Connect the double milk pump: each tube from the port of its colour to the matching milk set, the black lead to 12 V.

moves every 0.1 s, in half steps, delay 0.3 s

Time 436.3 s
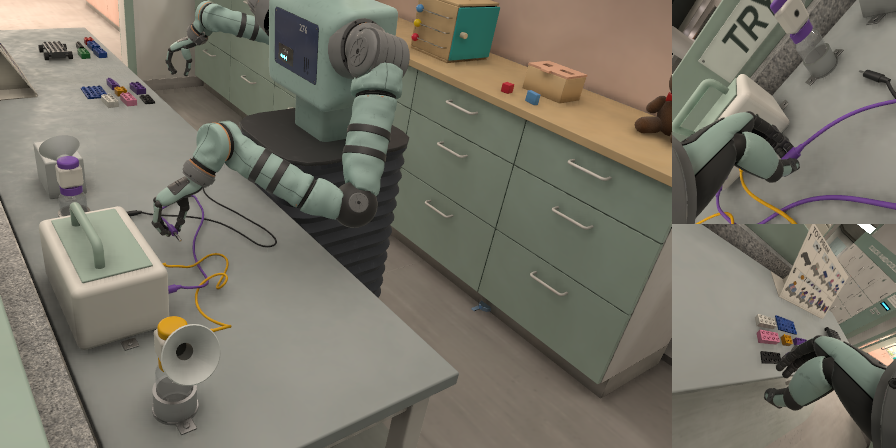C531 R392649705500600500402500521027t513520604i518559605m504559605e485618719 L434665508500600500581500558009t512472604i518451605m504450605e524644512

Li501518491
hold
Lt503474488i501518492
hold
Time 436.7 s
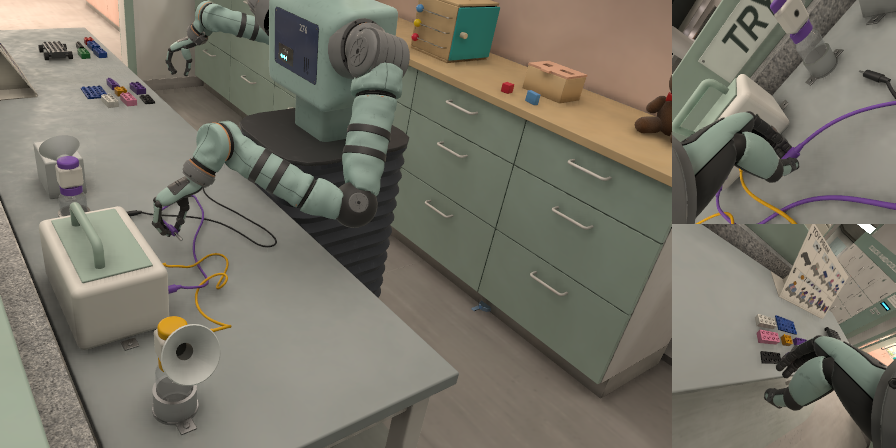C531 R392649705500600500402500521027t513520604i518559605m504559605e485618719 L434665508500600500581500558008t512471603i515451604m503451604e524644512

Lt502475489i497515494m501509496
Lt503477490i492510496m501509496
Lt505481493i494507497m501507497
Lt506484494i498507497
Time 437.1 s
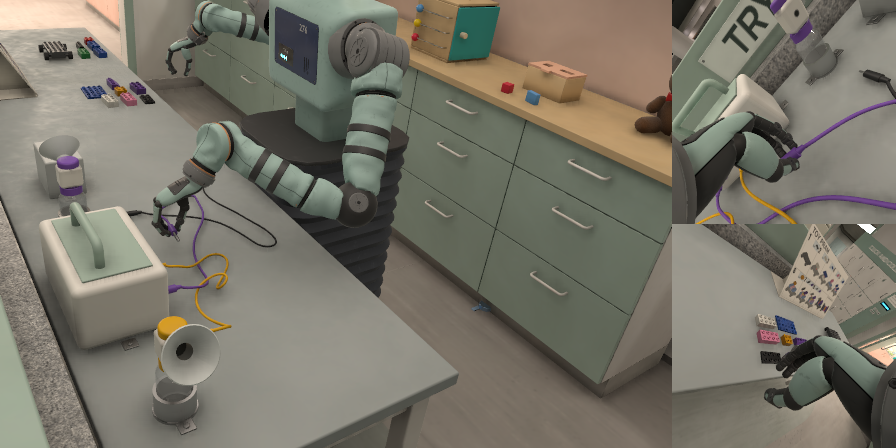C531 R392649705500600500402500521027t513520604i518559605m504559605e485618719 L434665508500600500581500558008t511472604i524454604m503450605e524644512

Lt506486495m500506497
L502504499498500501500
L502514499497500499500t504482493i499512495m500507497
L502520499t505475489i499517492m500509496
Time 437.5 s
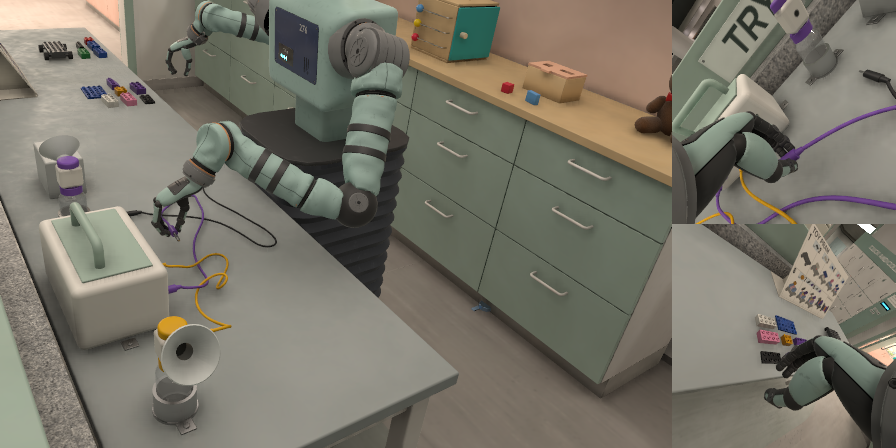C531 R392649705500600500402500521027t513520604i518559605m504559605e485618719 L434665508500600500581500558009t510471604i518451605m504450605e524644512

L500522500t505471485i499520490m500511495
L499522498497500499500t505470485i500521490
L502522499t505470484i500521490m501511495
L502522499t505470485
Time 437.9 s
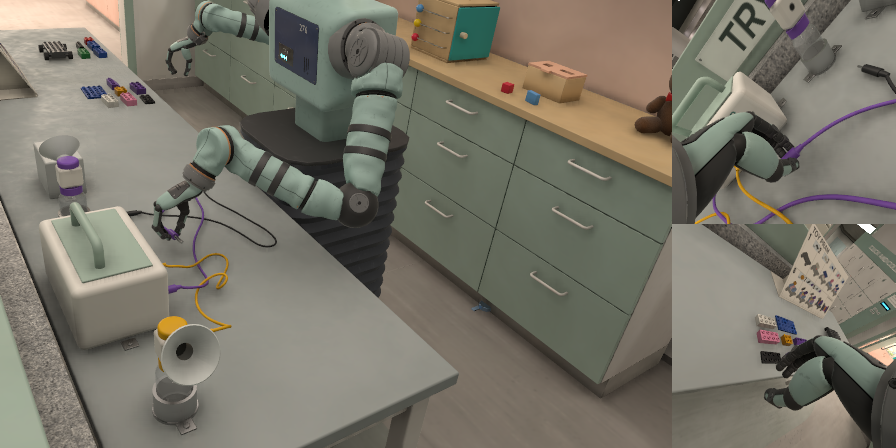C531 R392649705500600500402500521027t513520604i518559605m504559605e485618719 L434669508501600499581500558008t512471603i517450605m503451604e524644513

L502520499499498498500t505472487i500519492m502509496
L502512499t504475488i500518492
Lt503478491i499515494m501508497
Lt503481493i495511495m500507497
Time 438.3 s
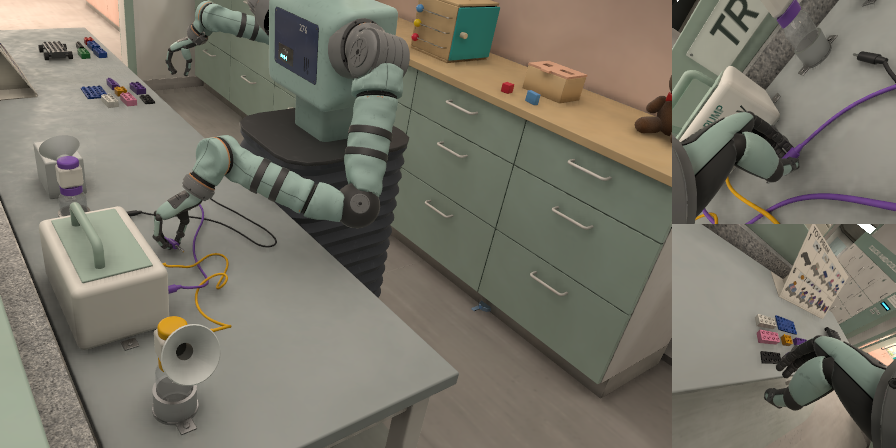C531 R392649705500600500402500521027t513520604i518559605m504559605e485618719 L434674507501600498581500558008t513471604i517450605m503451604e525645514

Lt504485495i494508497m499506497
Lt504488496i497507498m499505498
Lt504488496i498506498
Lt504486495i499508497
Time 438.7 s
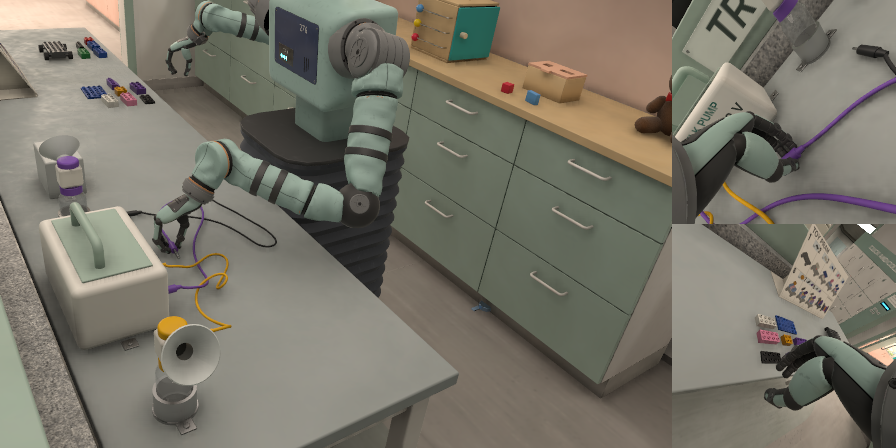C531 R392649705500600500402500521027t513520604i518559605m504559605e485618719 L434675508502600497581500559009t512472604i519452605m504450605e525645514

Lt503489497i499506498m500504498
Lt500497499i500502499m500501499
Lt499501500i501500500m500499500
Lt500501500i501499500m500498500
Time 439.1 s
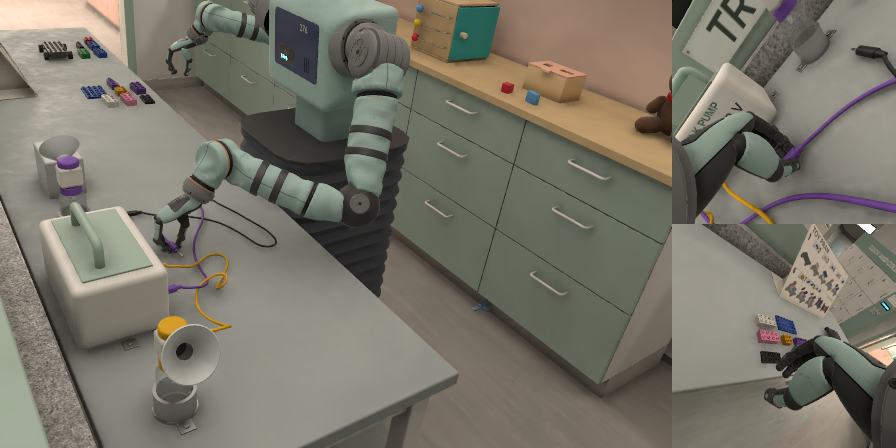C531 R392649706500600500402500521027t513520604i518559605m504559605e485618719 L434675508502600497581500559009t513472604i517451605m503451605e525645514

Lt500502500i500498500m500497500
Lt500502500i500497500m500497500
Lt500502500i500497500
Lt500503500i500497500
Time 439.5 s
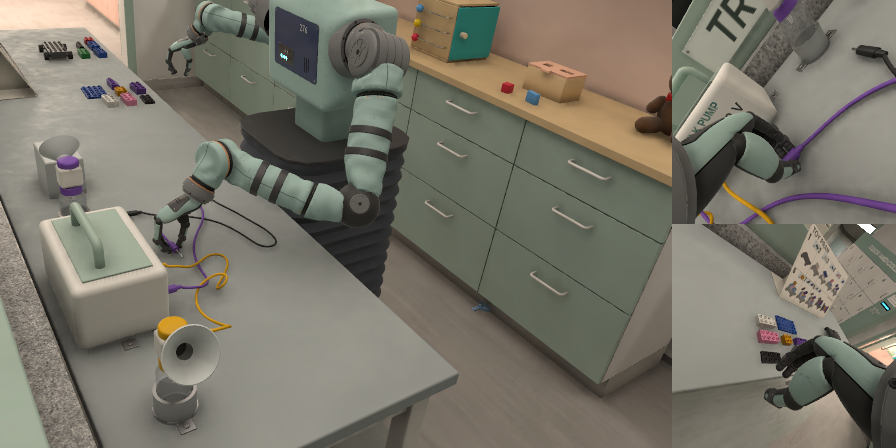C531 R392649705500600500402500521027t513520604i518559605m504559605e485618719 L434675508502600497581500559012t512474604i518450605m503449605e525645514

Li500497501
Li500497501
hold
Lt501500500
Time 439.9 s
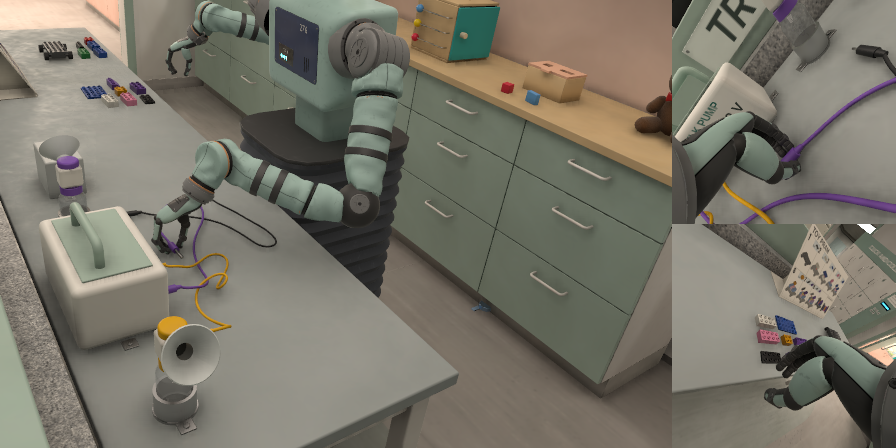C531 R392649705500600500402500521027t513520604i518559605m504559605e485618719 L434675508502600497581500559015t512475604i518448605m503447605e525645514

Lt500499500i500497501
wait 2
L499502498
Li500496500
L500504500
Li501496501
hold
Li501497501
Lt501499501i500499501m500503500
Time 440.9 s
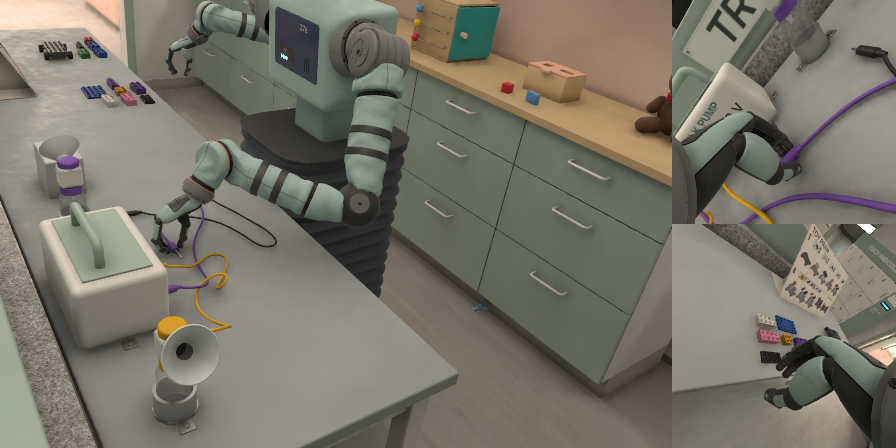C531 R392649706500600500402500521027t513520604i518559605m504559605e485618719 L434675508502600497581500559017t512476604i518446605m503447605e525645514

Lt501496500i500503500m500504500
hold
Lt501498500i500501500m501500500
Lt502479492i499513495m501506497
Lt506462479i498525488m501513493
Lt509454465i498532480m501518489
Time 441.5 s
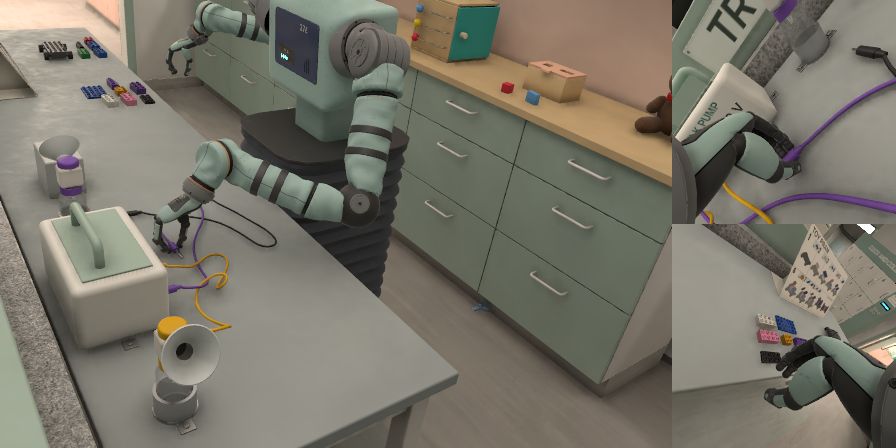C531 R392649706500600500402500521027t513520604i518559605m504559605e485618719 L434675508502600497581500559014t512475604i518448605m503450605e525645514

Lt508457467m500519489
L500500500t508458468i498530481m501519490
L502488499t507460472i498528483m502517491e500494491
L500476500t506464477i499525486m501516492
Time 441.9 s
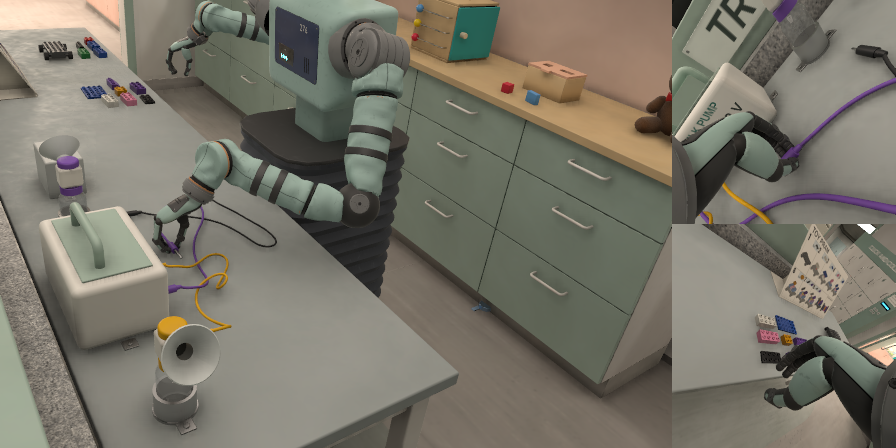C531 R392649705500600500402500521027t513520604i518559605m504559605e485618719 L434676508502600497581500559007t513470603i518450604m503450604e525645514

L500466504t505469482i499522489m502512494
L498462510t504474488i499517493m503509496
L497460513t502480492i500513495m504507497
L496464511t500484494i501511496m501506498
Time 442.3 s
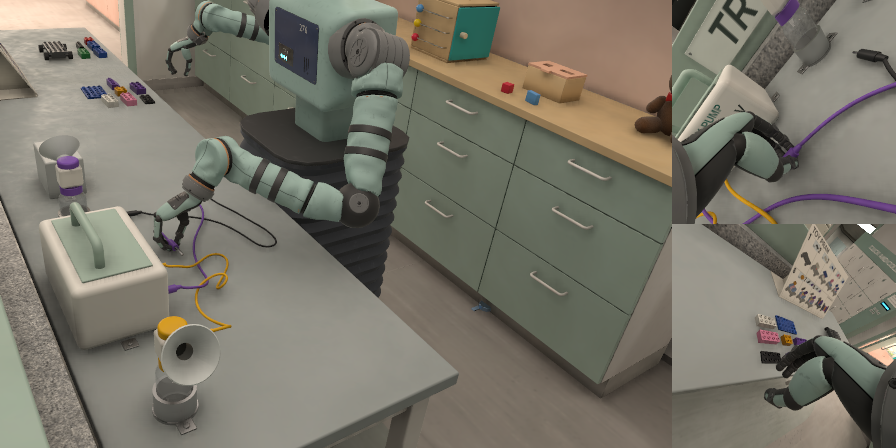C531 R392649705500600500402500521027t513520604i518559605m504559605e485618719 L434673508502600497581500559007t512470603i517450604m500451604e524644513

L499478507t499487496i502510497m501505498
Lt499487495
Lt500486495
Lt501484494m500506497
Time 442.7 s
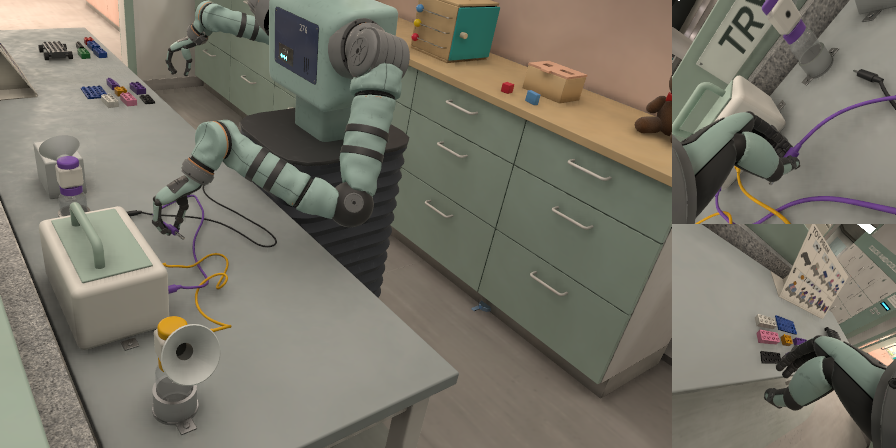C531 R392649705500600500402500521027t513520604i518559605m504559605e485618719 L433666510502600497581500559008t514471604i516449605m503451605e521645514

Lt501480492i499512495m500508496
Lt502477490i499515493m500509495
Lt502476489
Lt502474488i500517492m501510495
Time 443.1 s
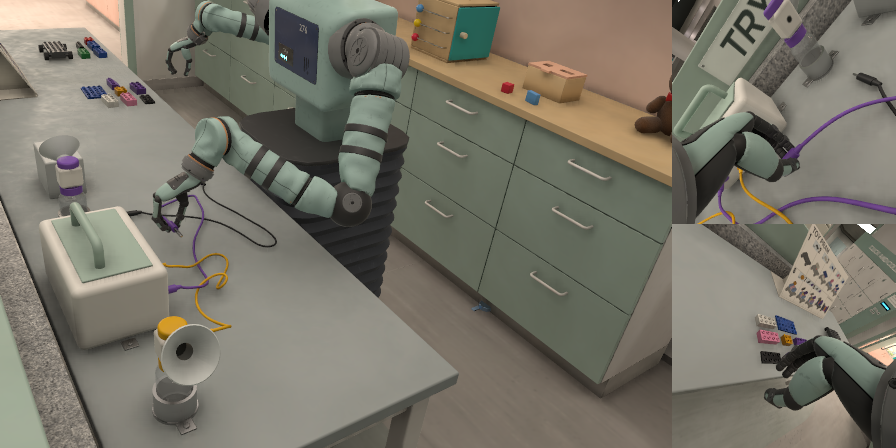C531 R392649705500600500402500521027t513520604i518559605m504559605e485618719 L433665511502600497581500559009t512472604i518450605m503450605e521645514

Lt503472486i500518492m501511495
Lt503471486
Lt503472487i498517493
Lt503474488i495513494m501511495
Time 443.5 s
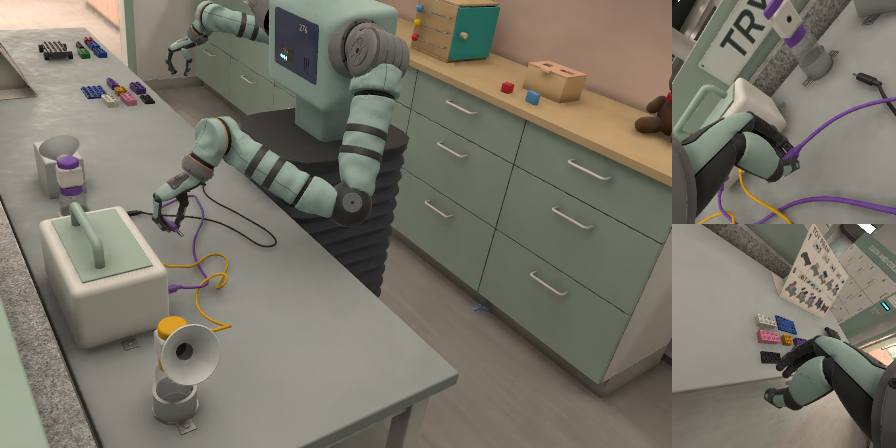C531 R392649705500600500402500521027t513520604i518559605m504559605e485618719 L433665511502600497581500559008t512471604i517451604m503451604e521645514

Lt505480492i494508497m501509496
Lt505486495i494504498m501507497
Lt506493498i497502499m501505498
Lt506495499i498502499m501504498
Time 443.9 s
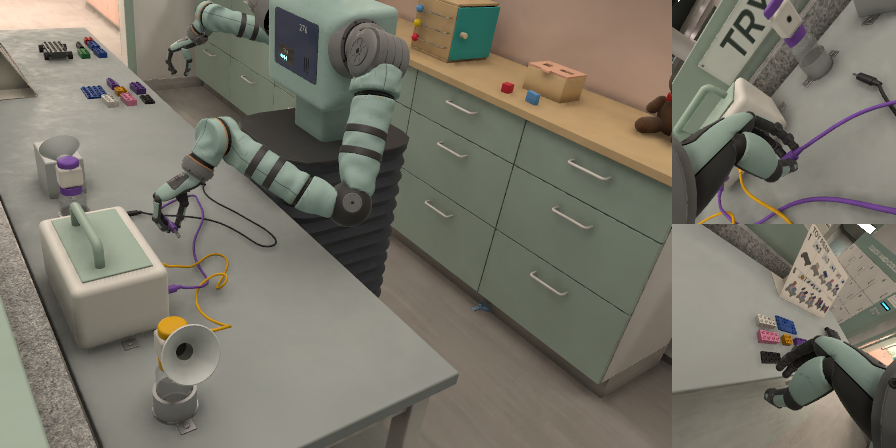C531 R392649705500600500402500521027t513520604i518559605m504559605e485618719 L433665511502600497581500559007t509471604i523454604m502450605e521645514

Lt504496500
Lt501493498i499506498m501504498
Lt500487496i499509497m500505498
Lt500484494i500510496m500505498
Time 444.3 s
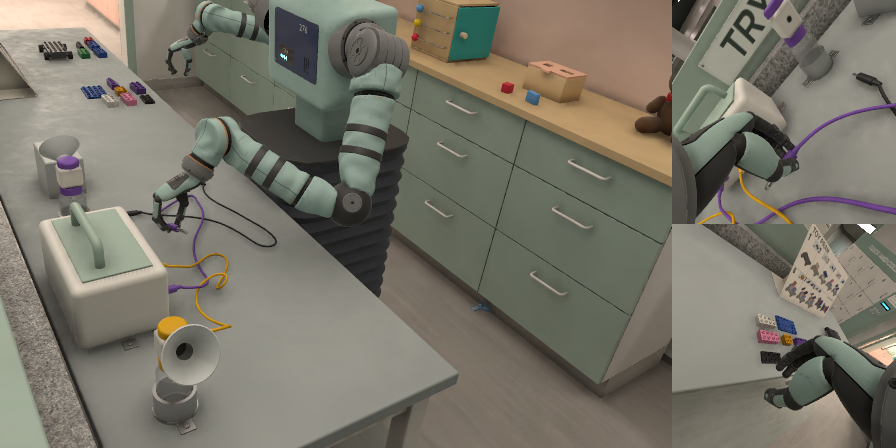C531 R392649705500600500402500521027t513520604i518559605m504559605e485618719 L433665511502600497581500559009t513472604i518450605m503451605e521645514

Lm500506498
Li500509497
Lt500486495
hold
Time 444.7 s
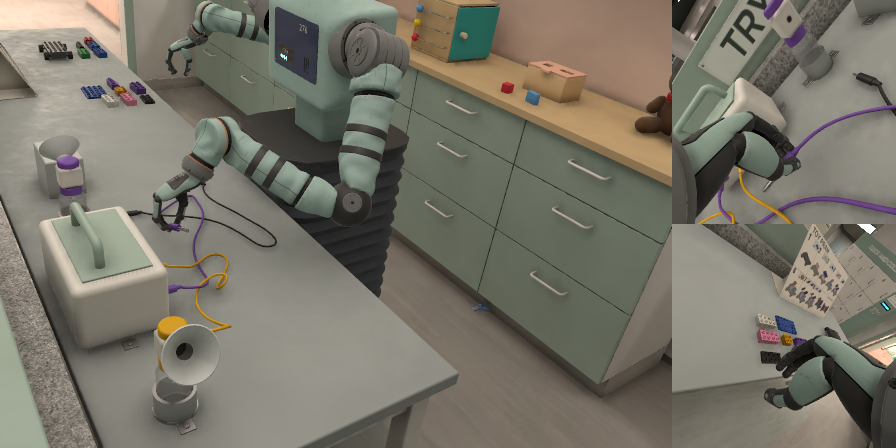C531 R392649705500600500402500521027t513520604i518559605m504559605e485618719 L433665511502600497581500559008t514471604i518451605m503452605e521645514

Lt500487496
Lt500488496i499508497
Lt500489496i499507497m501506497
Lt500490497i499506498m501505498
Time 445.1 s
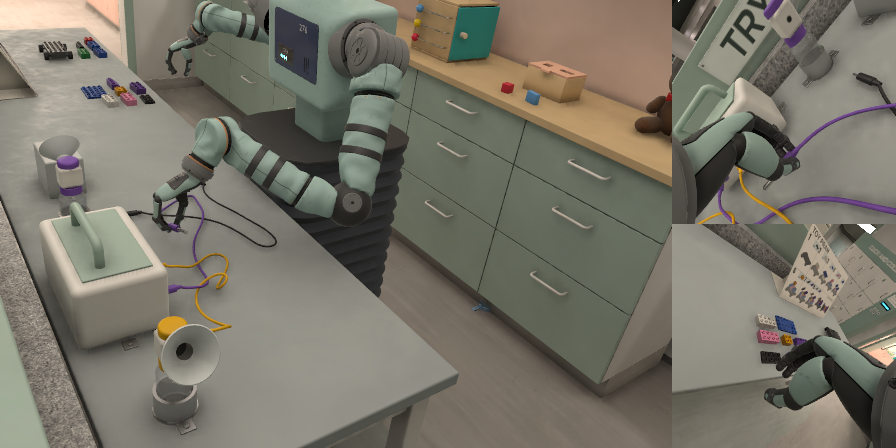C531 R392649705500600500402500521027t513520604i518559605m504559605e485618719 L433665511502600497581500559008t513471604i518451605m503451605e521645514

Lt499491497i500505498m500504498
Lt500490497m500504498
hold
hold
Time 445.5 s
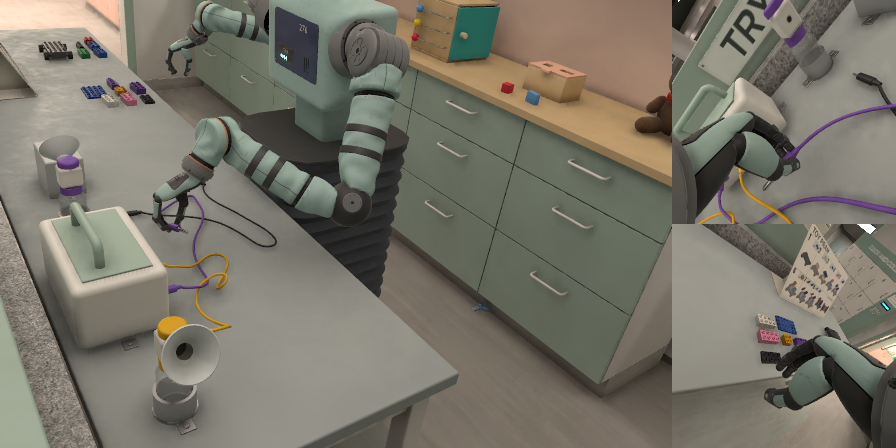C531 R392649705500600500402500521027t513520604i518559605m504559605e485618719 L433665511502600497581500559008t513472604i517451605m504451605e521645514

hold
Lt500489496i499506498m500505498
Lt500488496
hold
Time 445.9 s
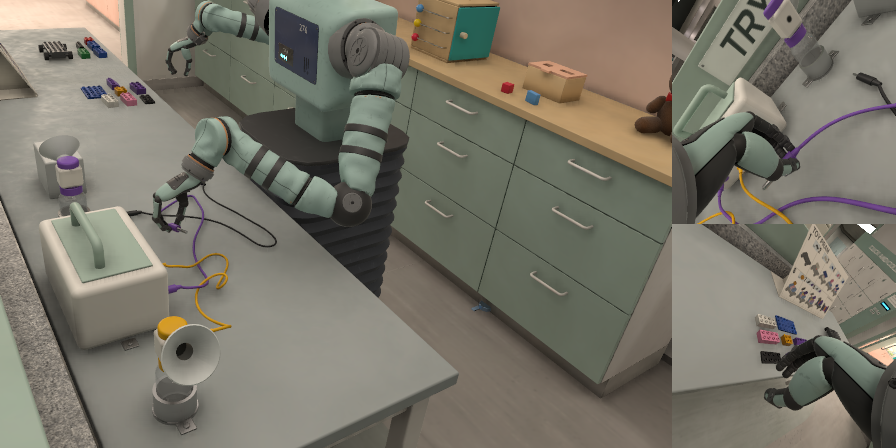C531 R392649705500600500402500521027t513520604i518559605m504559605e485618719 L433665511502600497581500559008t512472604i518451605m504451605e521645514

Li500507497m501506497
hold
hold
Lt501486495i499507497
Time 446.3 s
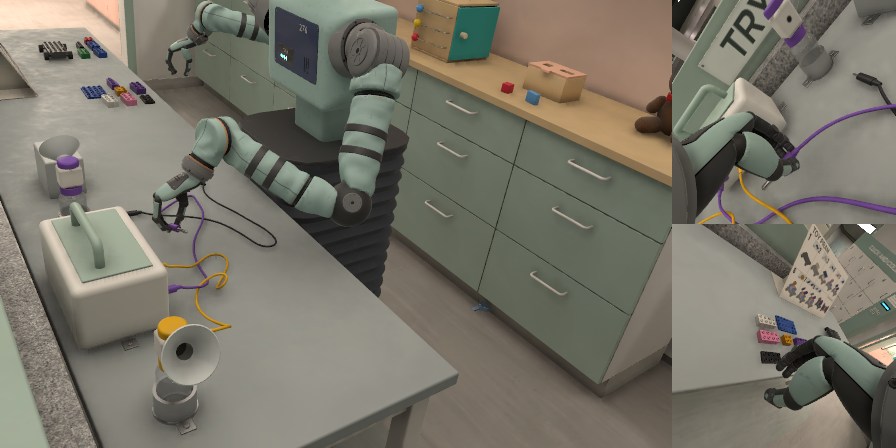C531 R392649705500600500402500521027t513520604i518559605m504559605e485618719 L433665511502600497581500559008t512471604i517451605m503451605e521645514

Lt501485494i499508497m500507497
Lt501484494
Li499509497
Lt501483494m500508497
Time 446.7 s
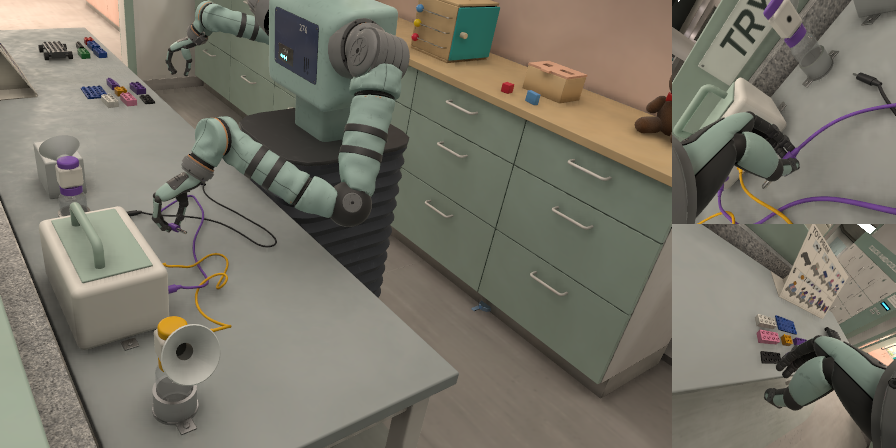C531 R392649705500600500402500521027t513520604i518559605m504559605e485618719 L433665511502600497581500559008t512471604i518451604m504451605e521645514

hold
Lt502484495
L500498500498504501500t501486495i500508497m500507496
L498498501500510500500t501488496i500507498m500506497
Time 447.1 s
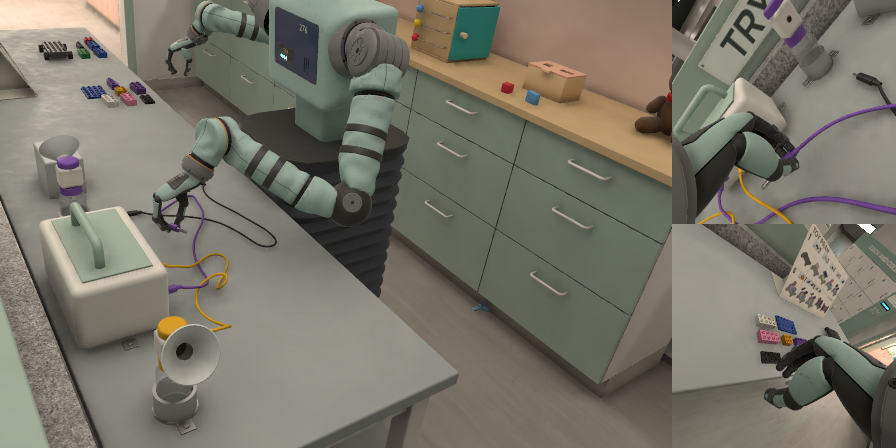C531 R392649705500600500402500521027t513520604i518559605m504559605e485618719 L433665511502600497581500559007t512471604i517451605m504451605e521645514

L498498501500518500500t501490497i500505499
L497500504501526502500t501491498m501505498
L496500505503532501500t501492498i499504499
L496500505502536499500t500494498i500503499m501504499
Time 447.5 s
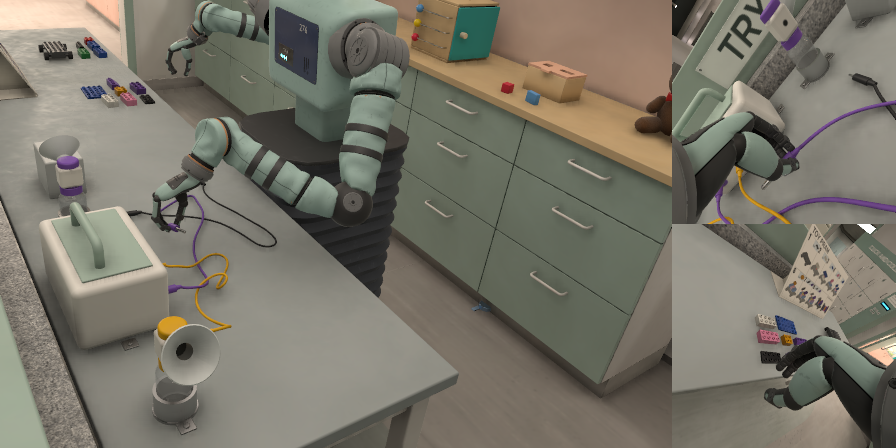C531 R392649705500600500402500521027t513520604i518559605m504559605e485618719 L433665511502600497584500554008t512471604i518451605m503451605e521644514

L494500505500536500500t500495498i500501499m500503499
L494500505501536502500t500497499m500502499
L496500505503536501500
L496500505502538499500t500494498i499503499m500503498
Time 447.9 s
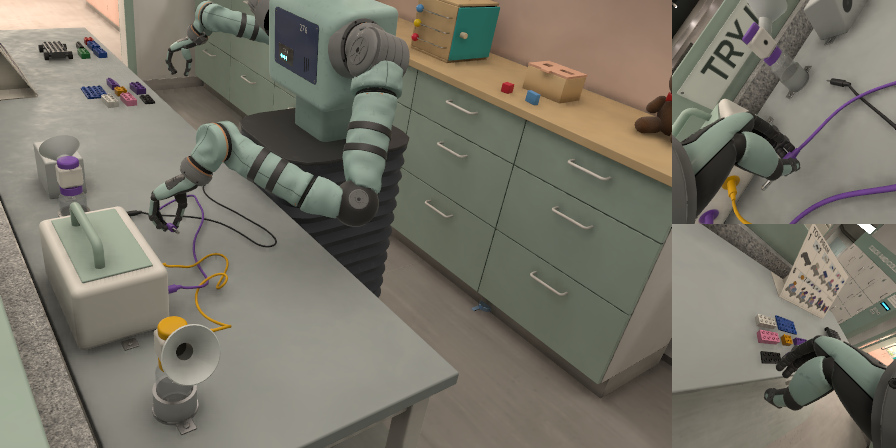C531 R392649705500600500402500521027t513520604i518559605m504559605e485618719 L432665512501600497595500532009t512472605i518451605m504451605e523641508

L495500507500538500500t501489497i499505499m500505498
L495500507500536500500t501486496i499507498m500506498
L496500505502536499500t501485495i500508497m500506497
L494500505503536501500t501487495
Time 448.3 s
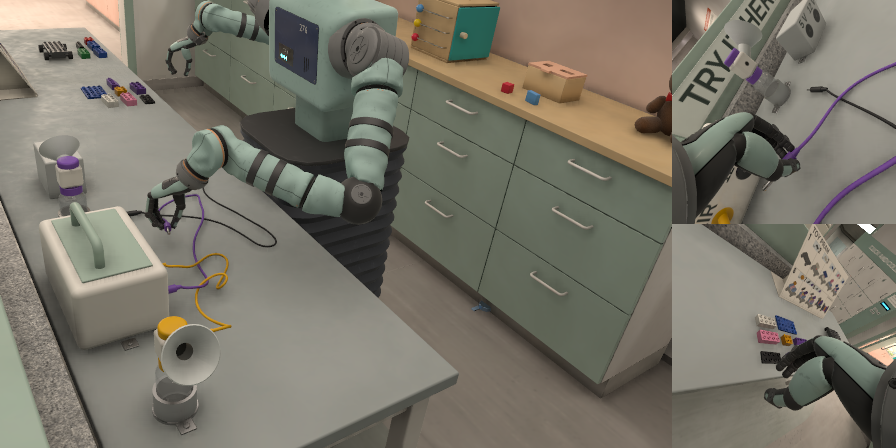C531 R392649705500600500402500521027t513520604i518559605m504559605e485618719 L430666513501600497600500504009t512472604i518451605m504451605e524636503

L494500505503536501500t500490497i500506498m500505498
L496500505500536500500t500491497i500504498
L496500506500538500500
L495500507502538499500
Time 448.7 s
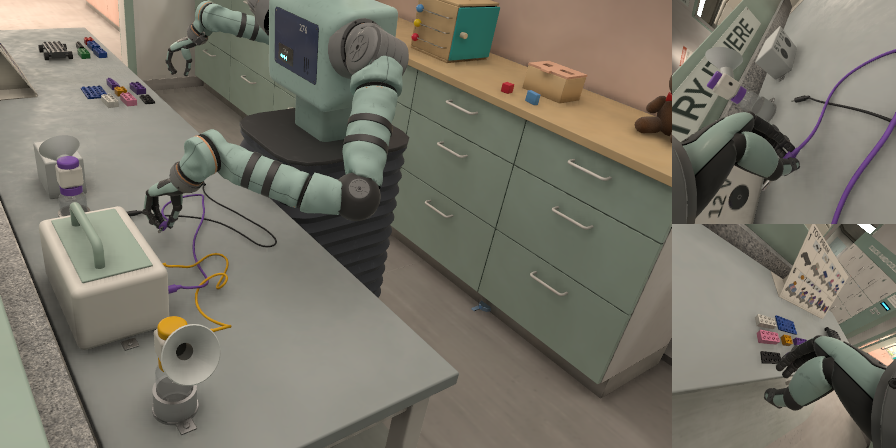C531 R392649705500600500402500521027t513520604i518559605m504559605e485618719 L428667515500600498596500473008t512471604i518451605m503451605e522632499

L494498505502536499500i499505499
L495500507500536500500t500490497
L495500507500536500500t500489496i499506498m501506497
L496500505500536500500t500490497
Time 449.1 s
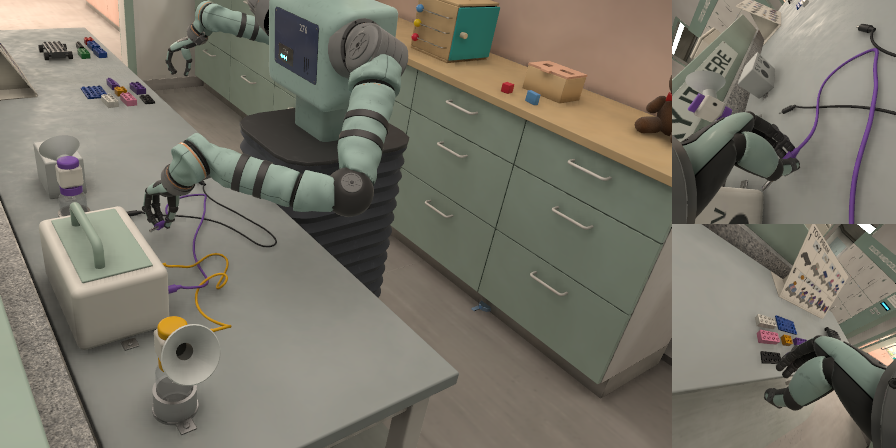C531 R392649705500600500402500521027t513520604i518559605m504559605e485618719 L427667516500600499587500450008t512471604i518451604m503451605e519629497

L496500505500536500500t500491497i500505498m501505497
L495498507502536499500m500504498
L495500507502534499500t500490497m500505498
L496502505500528500500t500488496i500506498
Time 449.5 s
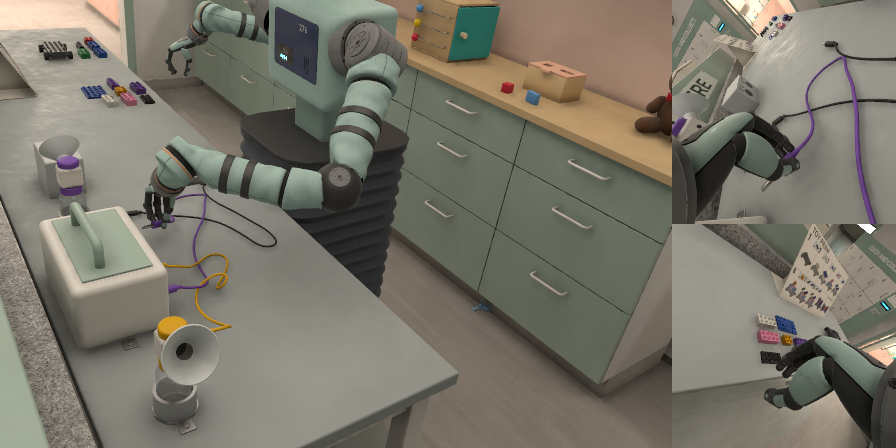C531 R392649705500600500402500521027t513520604i518559605m504559605e485618719 L426668518499600499569500428008t512472604i517451605m503451605e513627497

L497508504500518500500t500487496
L501518502500510500500t500488496
L503524501
L503526501t500489496
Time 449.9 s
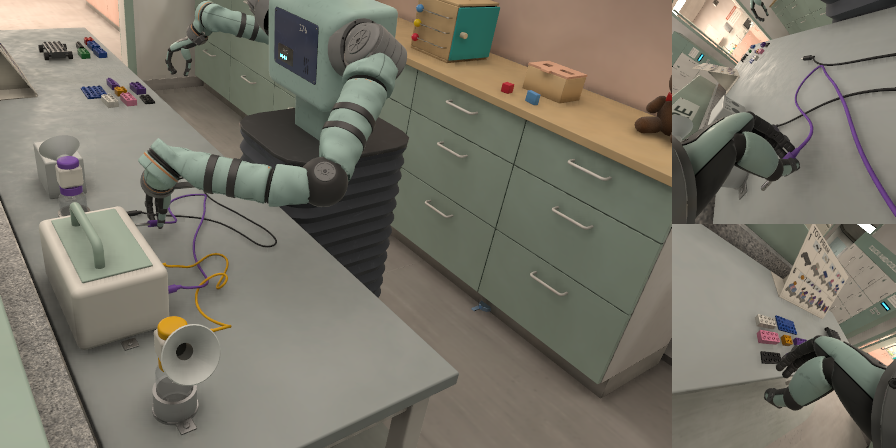C531 R392649705500600500402500521027t513520604i518559605m504559605e485618719 L424669519499600500551500414008t512472604i518451605m503451605e507626497

L502520499t500490497i499505499
L502508499
hold
Li500505498
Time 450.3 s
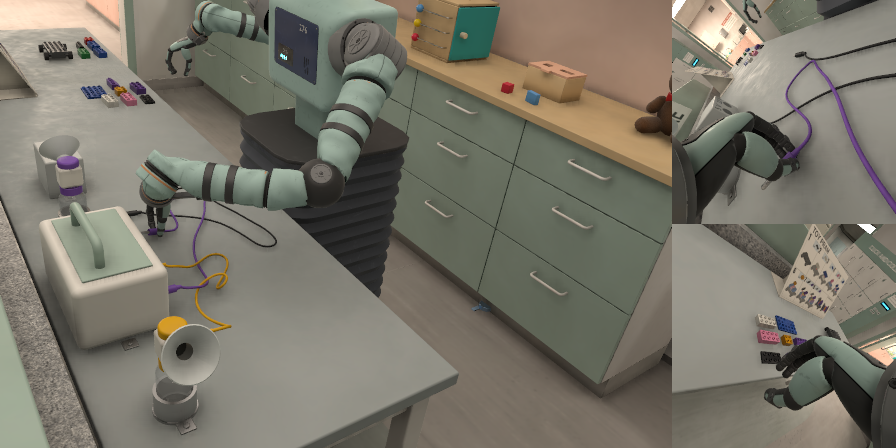C531 R392649705500600500402500521027t513520604i518559605m504559605e485618719 L424675519500600500548500412008t512471604i518451605m503451605e505628500

hold
L502500499t500494499i500503499m500503499
Lt500499500i499500500m500501500
Lt500501500i500499500m500499500
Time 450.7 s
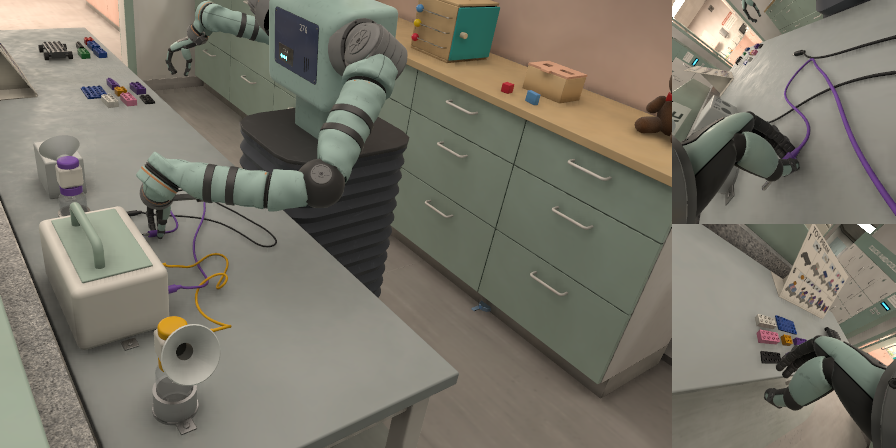C531 R392649705500600500402500521027t513520604i518559605m504559605e485618719 L424675519499600500548500412008t512472604i518451605m503451605e505628500

Lt500501500i500498501m500498500
Lt500502499i500497500m500497499
Lt500503500i500497500m500497500
Lt501508500i500491500m500492500
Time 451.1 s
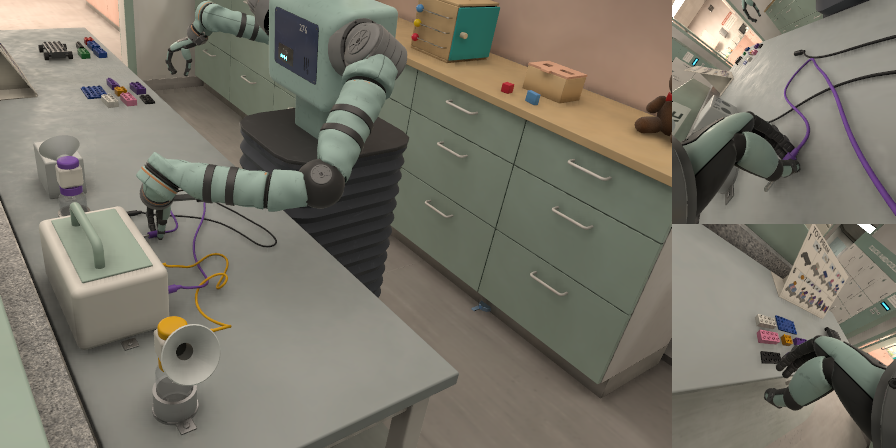C531 R392649705500600500402500521027t513520604i518559605m504559605e485618719 L424675519500600500548500412011t512474605i518450605m503450605e506628500

Lt501508500i500490500
Lt501508500i500491500
Lt501506500i500494500
Lt500501500
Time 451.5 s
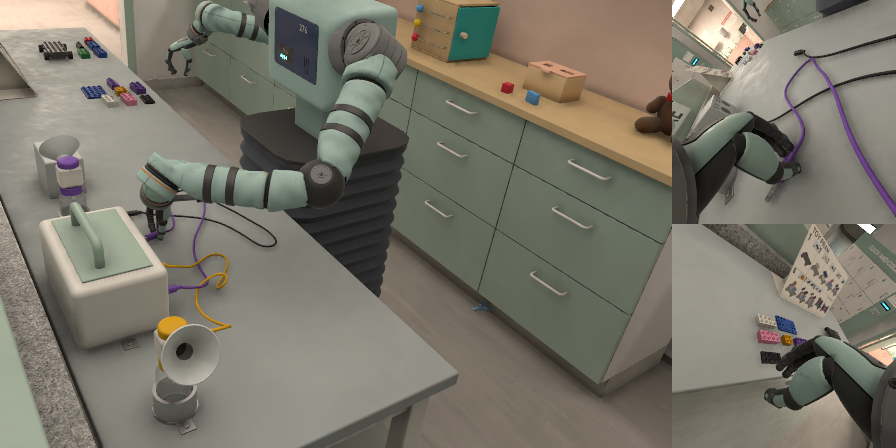C531 R392649705500600500402500521027t513520604i518559605m504559605e485618719 L425675519500600500548500412023t512479604i518443605m503443605e506628500

Lt500497500i500497500m501500500
L502490499t501485498i500507499m501504499e499504503
L502474499t502473492i500517496m501508497
L506460499500498500500t504464483i499525491m500512495
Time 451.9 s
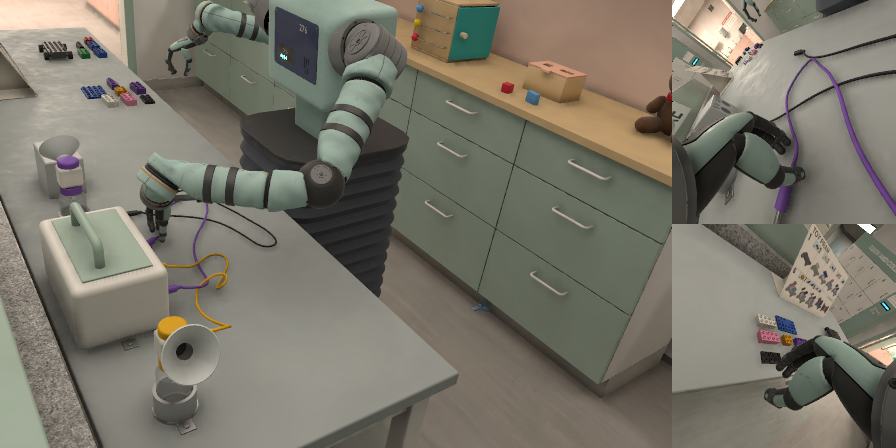C531 R392649705500600500402500521027t513520604i518559605m504559605e485618719 L425675519500600500548500412031t513483604i518438605m503442605e506628500

L513452495498496501500t499509502i500497501m500496501
L522452491497490504500
L536456486495480507500
L547456483491472509500
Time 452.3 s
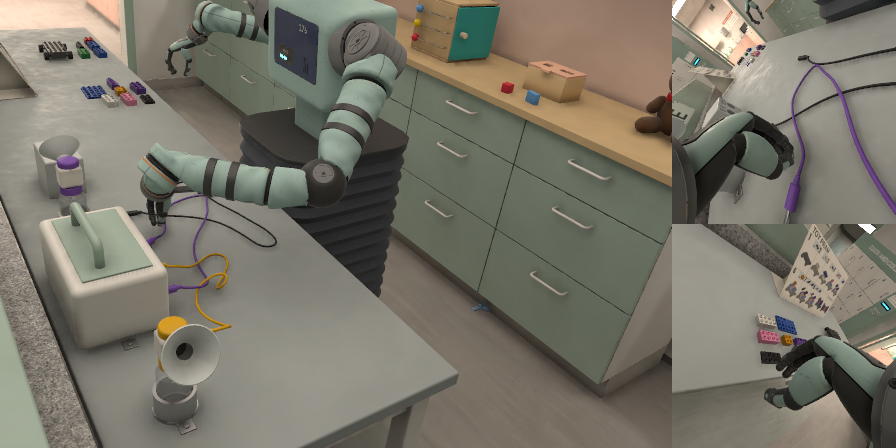C531 R392649705500600500402500521027t513520604i518559605m504559605e485618719 L425669519499600499549500413000t514458597i517452602m504451602e506627499

L554452479491470509500
L557450480490468512500
L555452481490468512500
L553454480489470510500
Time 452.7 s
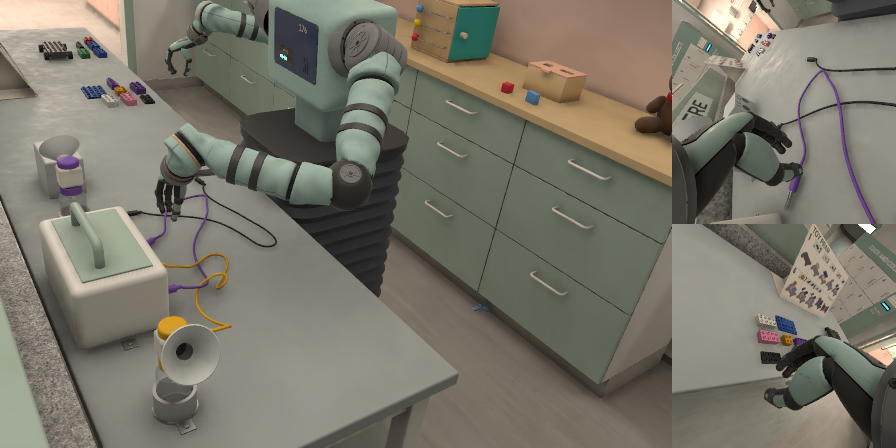C531 R392649705500600500402500521027t513520604i518559605m504559605e485618719 L433660515494600493563498422025t512479604i518442605m504441605e518624493

L549456482491472509500e566480498
L542462485493476508500
L530472489494482505500
L519484493496488505500
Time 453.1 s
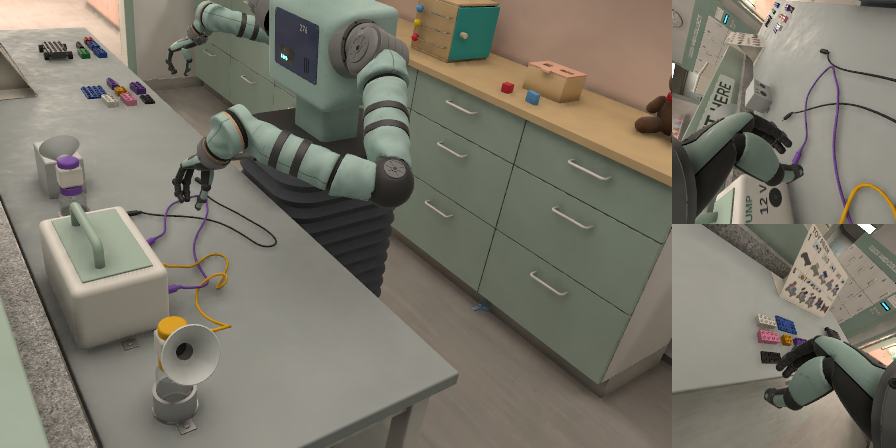C531 R392649705500600500402500521027t513520604i518559605m504559605e485618719 L445649511489598483580499440026t512480605i518441605m504441605e535619490

L507492496
hold
L499498498
hold
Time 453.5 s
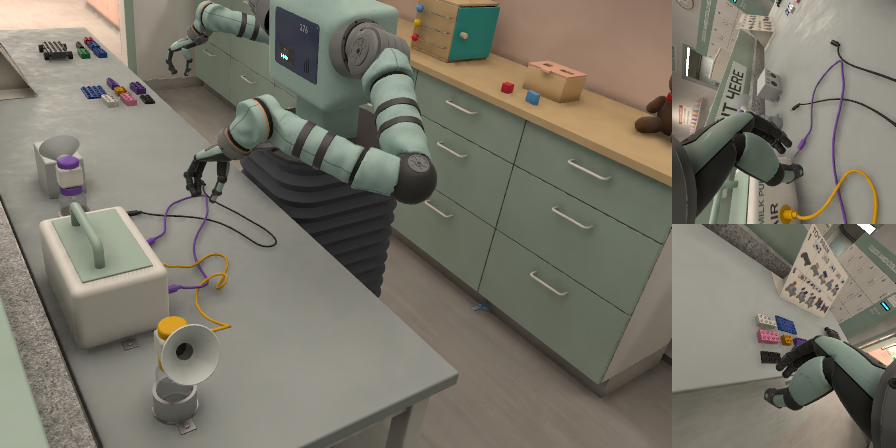C531 R392649705500600500402500521027t513520604i518559605m504559605e485618719 L451644508486596478587501450026t512480605i518441605m504441605e545616490

hold
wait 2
B500503500
B500513500
B499528500
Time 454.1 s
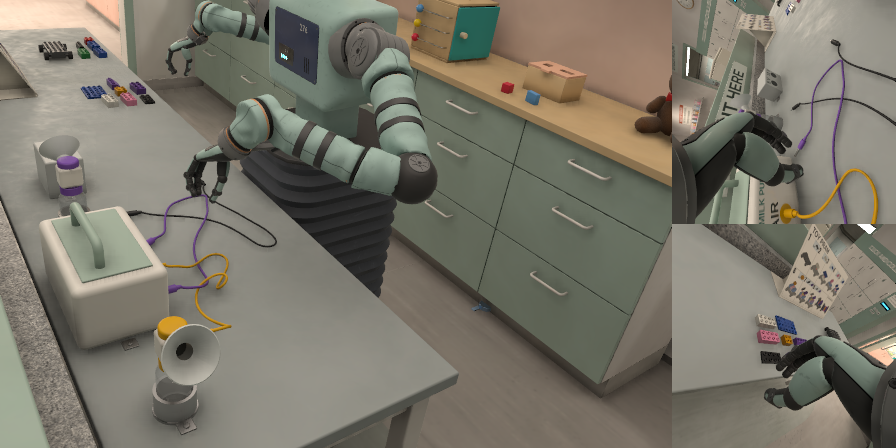C531 R392649705500600500402500521027t513520604i518559605m504559605e485618719 L451644508486597478587501450026t512480605i518441605m504441605e545616490

B499542500
B499551500
B499555500
B498554500
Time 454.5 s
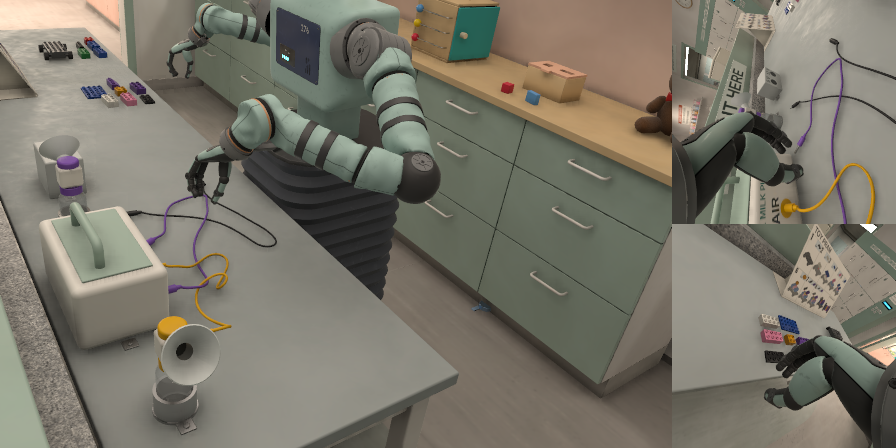C531 R394650702501600499402501521027t513520604i518559605m504559605e489618714 L453644505487596477587500450026t512480605i518441605m504441605e549616486

B499546500
L494494510499500498500 B499534500
B499520500
hold
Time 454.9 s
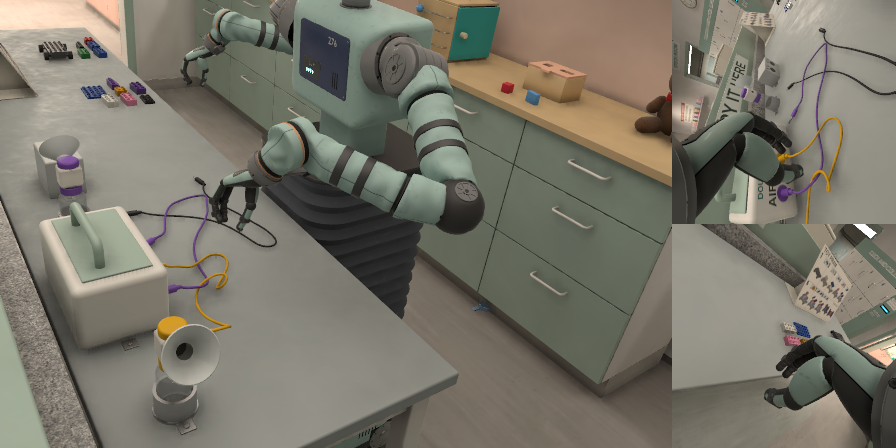C531 R410648681500600501402500521027t513520604i518559605m504559605e503618695 L469645484486597478587501450026t512480605i518441605m504441605e563616467

hold
hold
hold
hold
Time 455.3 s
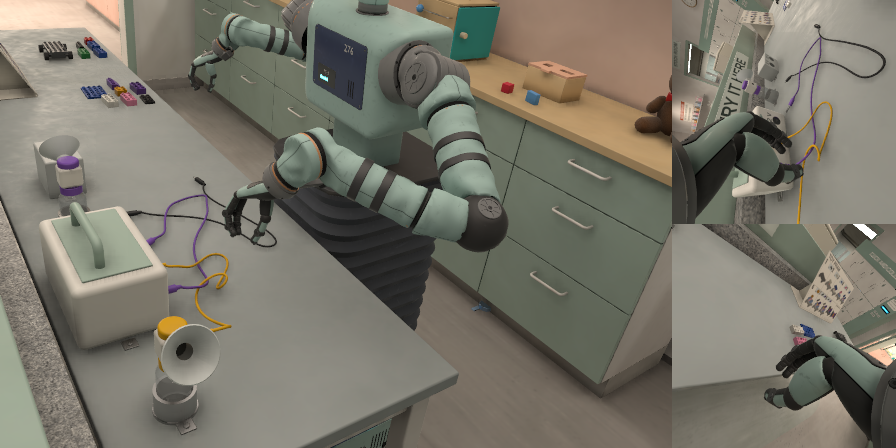C531 R416648673500600500402500521027t513520604i518559605m504559605e508618687 L475644476487597478587501450026t512480605i518441605m504441605e568616459

hold
hold
hold
hold
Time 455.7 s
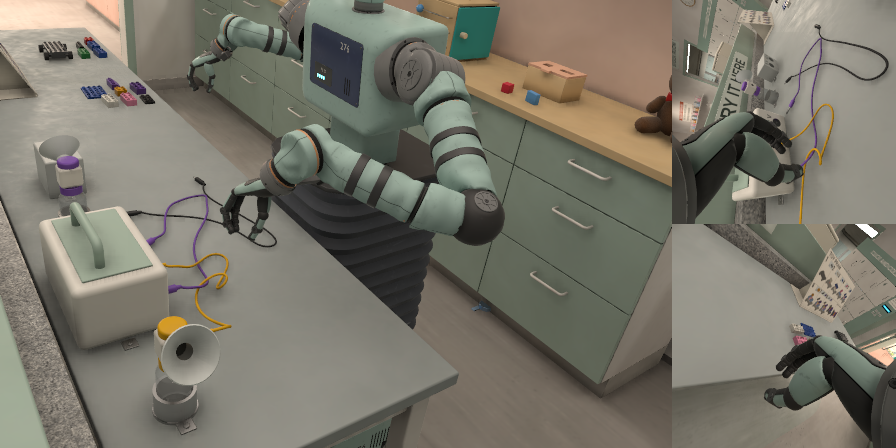C531 R415649675500600500402500521027t513520604i518559605m504559605e509618688 L474644477487597478587500450026t512480605i518441605m504441605e568615459

hold
L508496485501496502500
L514494466501490506500
L521492449500484509500
